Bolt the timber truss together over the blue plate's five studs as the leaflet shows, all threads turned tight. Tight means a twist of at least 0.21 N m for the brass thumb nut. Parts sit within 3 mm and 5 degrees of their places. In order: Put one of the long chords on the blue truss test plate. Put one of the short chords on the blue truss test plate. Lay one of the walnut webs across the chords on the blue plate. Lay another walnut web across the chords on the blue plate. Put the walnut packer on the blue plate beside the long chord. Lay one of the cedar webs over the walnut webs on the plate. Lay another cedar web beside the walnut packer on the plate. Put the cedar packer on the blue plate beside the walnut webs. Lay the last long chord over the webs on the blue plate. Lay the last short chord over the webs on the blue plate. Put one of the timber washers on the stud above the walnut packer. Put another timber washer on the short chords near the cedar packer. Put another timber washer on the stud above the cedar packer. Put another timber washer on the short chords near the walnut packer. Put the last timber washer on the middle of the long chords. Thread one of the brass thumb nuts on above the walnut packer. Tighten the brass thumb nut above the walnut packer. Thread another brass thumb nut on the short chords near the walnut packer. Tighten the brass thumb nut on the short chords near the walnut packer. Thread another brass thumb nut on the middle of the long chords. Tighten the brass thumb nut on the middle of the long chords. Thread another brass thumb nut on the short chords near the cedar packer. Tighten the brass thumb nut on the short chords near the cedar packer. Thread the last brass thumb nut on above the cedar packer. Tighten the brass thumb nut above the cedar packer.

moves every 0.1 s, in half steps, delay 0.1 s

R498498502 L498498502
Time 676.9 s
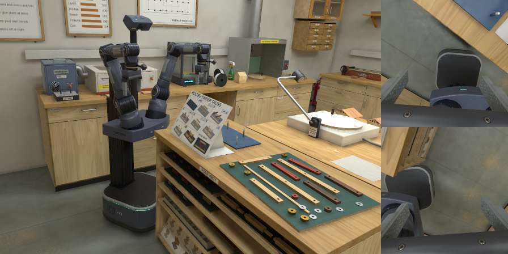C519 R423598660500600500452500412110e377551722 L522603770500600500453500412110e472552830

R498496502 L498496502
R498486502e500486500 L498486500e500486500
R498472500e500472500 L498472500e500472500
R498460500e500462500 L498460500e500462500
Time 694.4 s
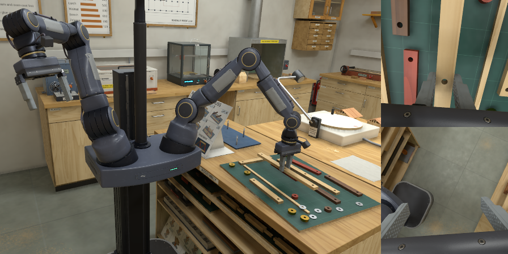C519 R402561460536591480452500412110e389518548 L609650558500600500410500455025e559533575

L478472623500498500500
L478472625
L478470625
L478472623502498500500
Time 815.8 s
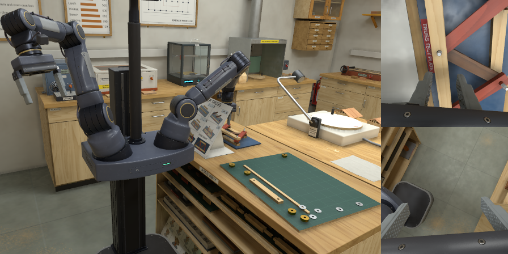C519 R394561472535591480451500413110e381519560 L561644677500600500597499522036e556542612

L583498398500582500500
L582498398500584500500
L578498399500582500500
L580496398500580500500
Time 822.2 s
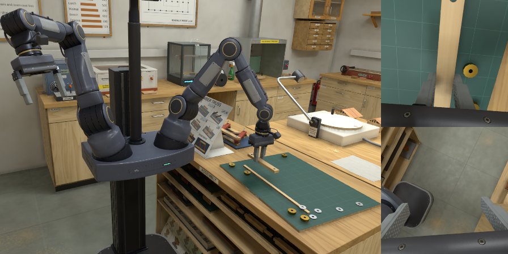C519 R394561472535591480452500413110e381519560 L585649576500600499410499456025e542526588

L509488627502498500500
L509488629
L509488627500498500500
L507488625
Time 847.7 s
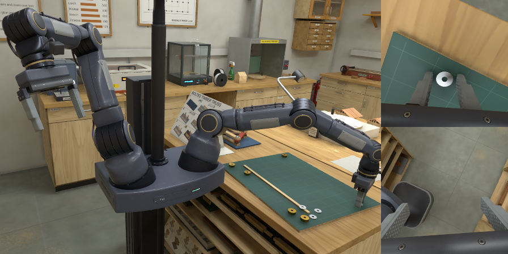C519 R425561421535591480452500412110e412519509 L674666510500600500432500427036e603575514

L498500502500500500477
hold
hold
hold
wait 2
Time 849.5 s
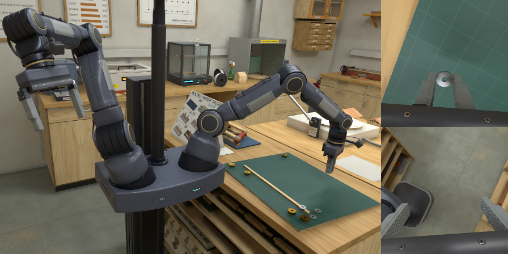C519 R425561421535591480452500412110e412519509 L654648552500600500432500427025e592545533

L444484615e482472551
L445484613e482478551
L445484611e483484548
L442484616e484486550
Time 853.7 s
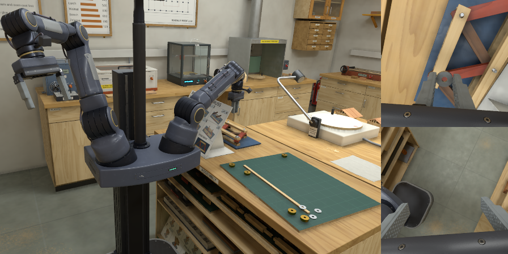C519 R398561466536591480452500413110e386519553 L571633712500600500432500427025e552559637

B469500500
B482500500
hold
hold
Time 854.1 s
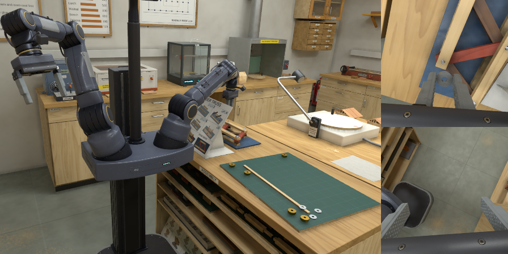C519 R393561473536591480452500413110e381519560 L567633720500600501432500427025e547559644

hold
hold
hold
hold
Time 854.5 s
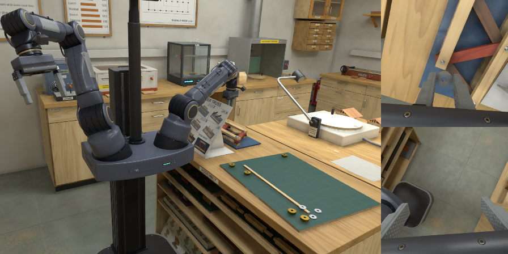C519 R394561473535591480452500413110e381519560 L567633719500600501432500427025e547559645

hold
L498512498
L496526501
L498528502
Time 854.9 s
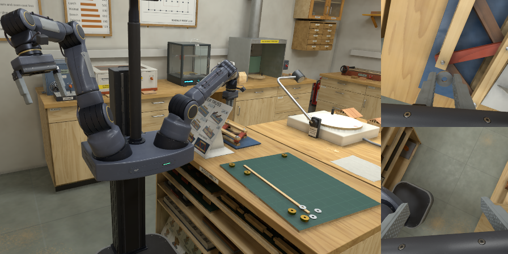C519 R394561472535591480452500413110e381519560 L566636720500600501432500427025e548560645

L498522500
L498512500
hold
hold
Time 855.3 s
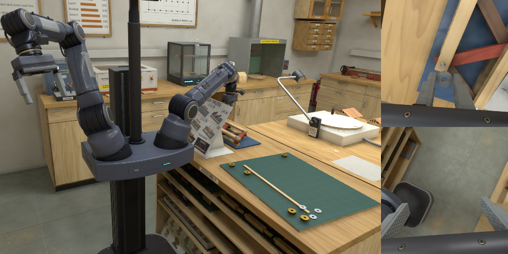C519 R394561472535591480452500413110e381519560 L566640720500600501432500427025e548562646

hold
L502516498
L504534499
L504542499
L502538500
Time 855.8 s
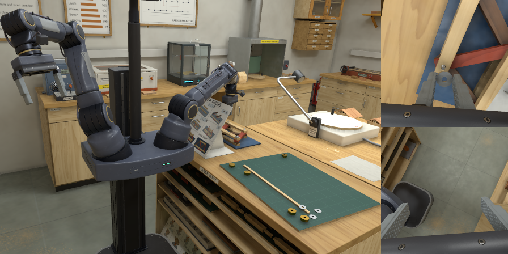C519 R394561472535591480452500413110e381519560 L567645720499600501432500427025e549565647

L500530498
L498524498
L500514498
L500512498
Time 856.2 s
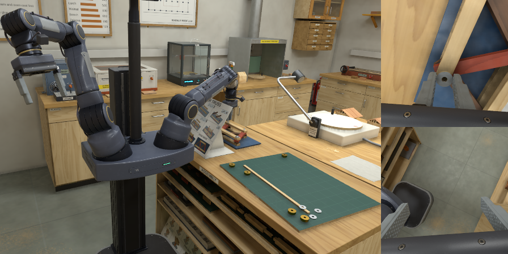C519 R394561472535591480452500413110e381519560 L567651720499600501432500427025e549567648

L500512498
L500512498
hold
hold
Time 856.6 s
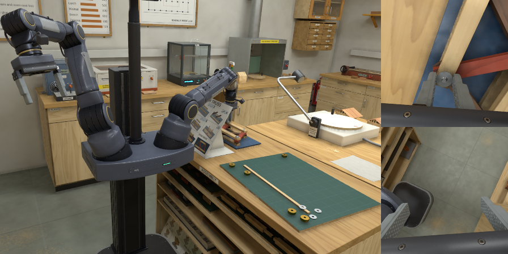C519 R394561472535591480452500413110e381519560 L567654720500600501432500427025e549569648

hold
hold
hold
L500500498
hold
hold
L500500498500500500511
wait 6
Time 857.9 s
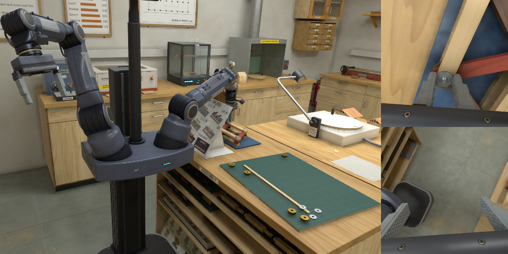C519 R394561472535591480452500413110e381519560 L567654720500600501432500427034e549569648

L498500498
L498484498
L500460498
L505448473500498500500
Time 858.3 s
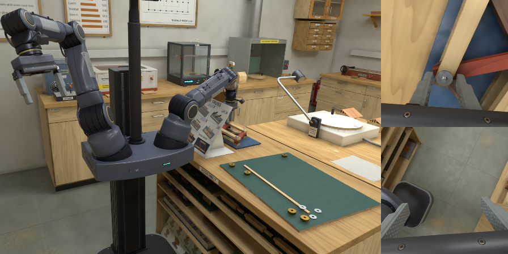C519 R394561473535591480452500413110e381519560 L567651720499600501432500427036e549567648

L513456430
L520474394500498500500
L525488379500496500500e521430412
L524496375500494500500
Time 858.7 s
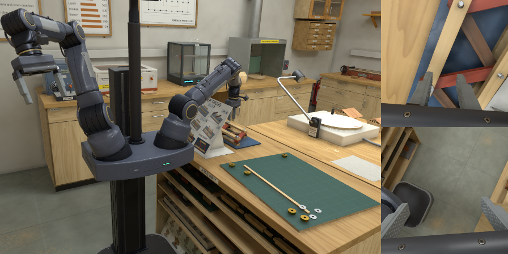C519 R394561472535591480451500413110e381519560 L571645700500600501433501425036e553551632

L523500373
L525500369498496500500
L523500371498496500500
L525500369498496500500
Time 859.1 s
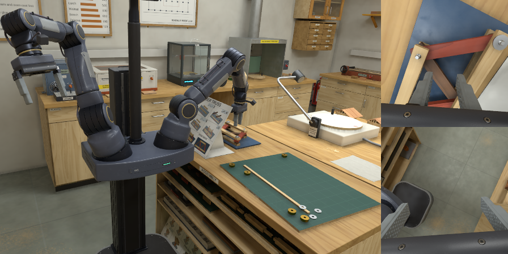C519 R394561472535591480452500413110e381519560 L577645673500600501436501423036e551539616

L525498371500496502500
L525498371500496502500
L525500371498496500500
L525500373498496500500
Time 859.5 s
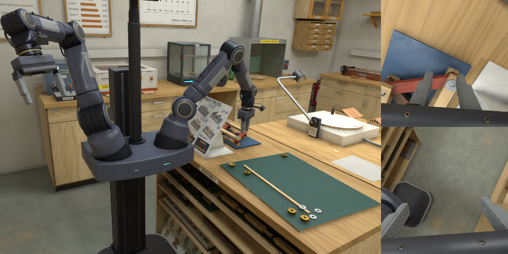C519 R394561472535591480452500413110e381519560 L583645645500600501438501421036e546531604

L525500373500496500500e484480450
L525500371500496500500
L523500373498494500500
L523500371
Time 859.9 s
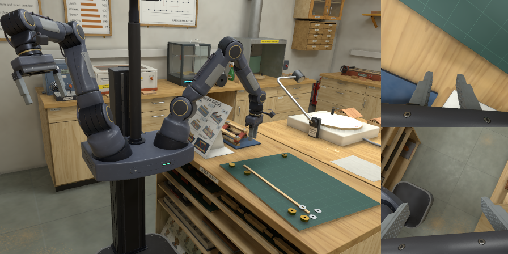C519 R394561472535591480452500413110e381519560 L589645618500600501441500419036e543527594

L525500373500496500500
L525500373500496500500
L526500374498496500500
L526500374498496500500e505512436
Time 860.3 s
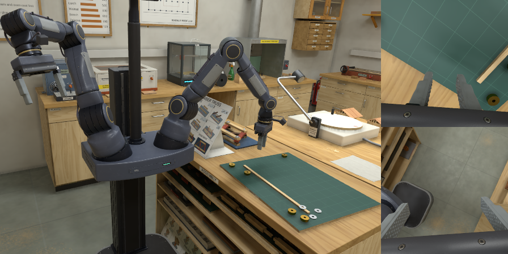C519 R394561472535591480452500413110e381519560 L594645590500600501443500418036e544528583

L523500373500496500500
L523500371500496500500
L525500373498494500500
L526500374
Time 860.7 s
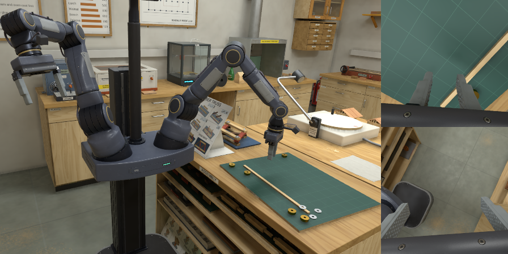C519 R394561472535591480452500413110e381519560 L600646562499600501446500416036e545532568

L523500373500496498500
L524498375500496498500
L524498375498496500500
L524500377498496500500
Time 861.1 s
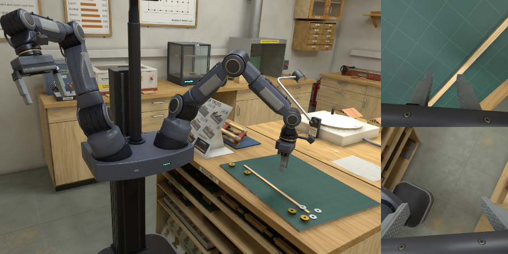C519 R394561472535591480452500413110e381519560 L606646535500600501449500414036e546540553

L525500373500496498500e506560429
L525500379500496498500e505566436
L523500383498496500500e511574445
L520500408498496500500e514568460
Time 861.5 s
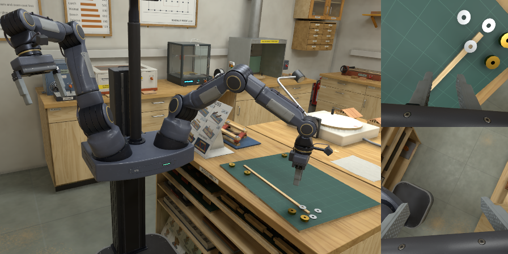C519 R394561472535591480452500413110e381519561 L611646508500600501452500412036e548555540

L513498434
L506498460
L503498485
hold
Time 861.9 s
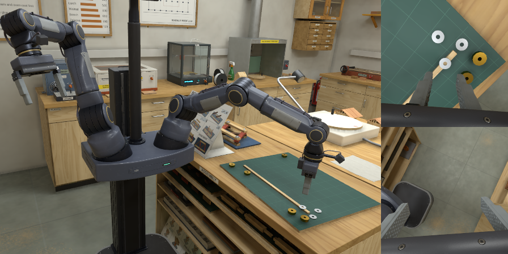C519 R394561472535591480452500413110e381519561 L613646497500600500453500412036e550563536

hold
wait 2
L501498504
hold
L499498504
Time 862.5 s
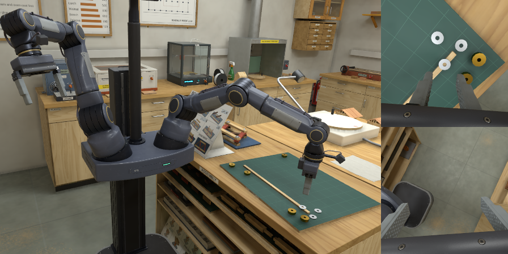C519 R394561472535591480452500413110e381519561 L614646498500600500453500412036e550562536

hold
hold
hold
L498522500
L496548501
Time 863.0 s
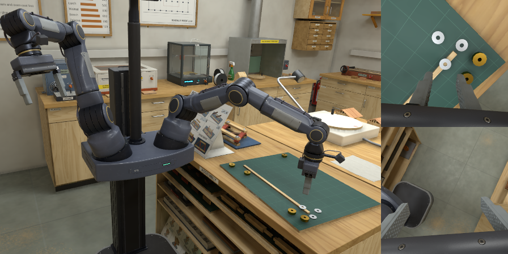C519 R394561472535591480452500413110e381519561 L614646498500600500453500412036e550563536

L496568501
L496568501500500498500
L498554502
L498538502
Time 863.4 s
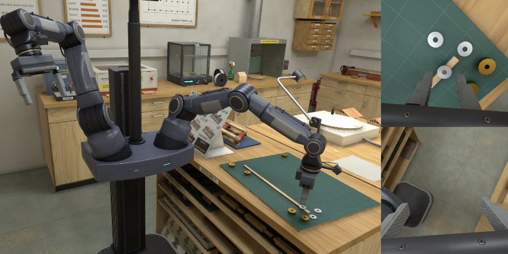C519 R394561472535591480452500413110e381519561 L613660498500600500453500412036e552569534

L498520502
hold
hold
hold
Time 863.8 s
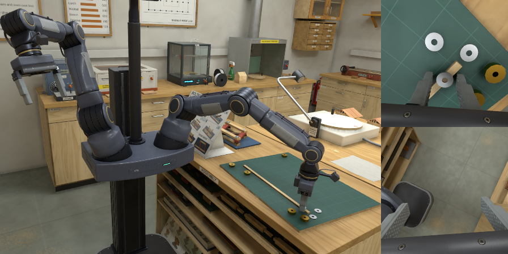C519 R394561472535591480452500413110e381519561 L613664498500600500453500412036e552571534

L500498500500500500477
hold
L498498502
hold
hold
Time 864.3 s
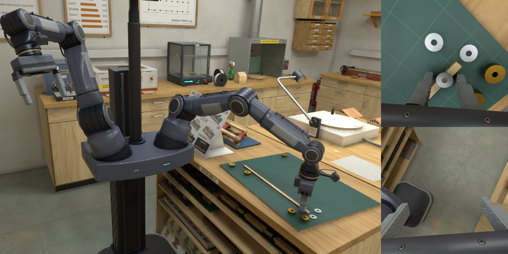C519 R394561472535591480452500413110e381519561 L613664498500600500452500412030e552571534

hold
L498484502
L498462502
L496438519
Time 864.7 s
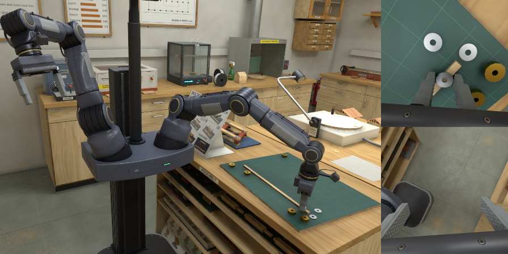C519 R394561472535591480452500413110e381519561 L613663498500600500450500413024e552569534

L490434553500494500500
L487446586
L482464612
L480480624
